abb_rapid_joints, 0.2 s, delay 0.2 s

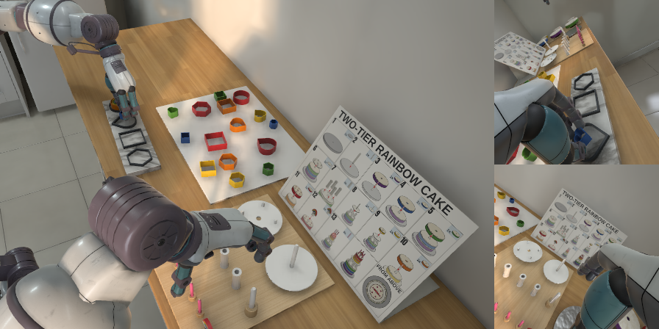R joints 131 100 -58 114 -85 87 -165, 518 -584 1127, 0 0 -100, 100 0 0, 119, tips 21 -14 152, 30 130 154, 6 130 155. L joints 126 65 -83 120 112 -61 -30, 609 160 920, 0 -4 -100, -14 99 -4, 16, tips 21 -39 153, 34 -80 155, 9 -72 152. Torso joints 279. Base. Camera 339 -887 1711, 42 58 -70, 84 -54 6
T_ROB_R: MoveAbsJ [130.6,100.1,-58.2,114.1,-85.3,87.3,-164.6], vmax, fine, tool0;
T_ROB_R: g_MoveTo 119.0;
T_ROB_R: Set_thumb [21.3,-13.6,151.9];
T_ROB_R: Set_index [29.9,129.6,153.6];
T_ROB_R: Set_middle [5.8,130.3,154.5];
T_ROB_L: MoveAbsJ [125.7,64.5,-82.7,120.1,112.0,-61.3,-29.7], vmax, fine, tool0;
T_ROB_L: g_MoveTo 16.4;
T_ROB_L: Set_thumb [20.9,-39.4,152.5];
T_ROB_L: Set_index [33.6,-80.1,155.2];
T_ROB_L: Set_middle [8.8,-72.4,152.4];
Set_torso [279.5];
Set_base [0.0,0.0,0.0];

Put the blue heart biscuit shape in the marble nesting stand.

T_ROB_R: MoveAbsJ [130.5,100.1,-58.3,114.1,-85.3,87.2,-164.6], vmax, fine, tool0;
T_ROB_R: Set_thumb [21.2,-13.5,151.9];
T_ROB_R: Set_index [30.0,129.5,153.6];
T_ROB_L: MoveAbsJ [125.9,64.7,-84.3,120.3,111.6,-59.9,-30.1], vmax, fine, tool0;
T_ROB_L: g_MoveTo 1.9;
T_ROB_L: Set_thumb [24.9,-46.4,150.5];
T_ROB_L: Set_index [32.6,-70.1,152.2];
T_ROB_L: Set_middle [8.8,-72.8,152.2];
Set_torso [280.4];
Set_base [-0.1,0.0,0.0];
